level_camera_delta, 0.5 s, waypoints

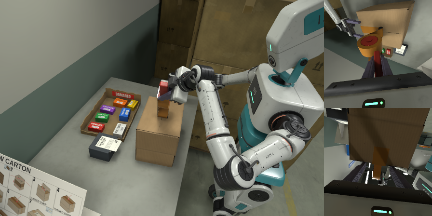R 96 666 932, -19 -7 -98, 98 0 -19, 90. L 52 492 704, -41 73 55, -15 54 -83, 22. Base. Camera 911, 6 62 78, 99 -10 0

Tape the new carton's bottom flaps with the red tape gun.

R501518498505500499501 L480512400505500498478 B500500500
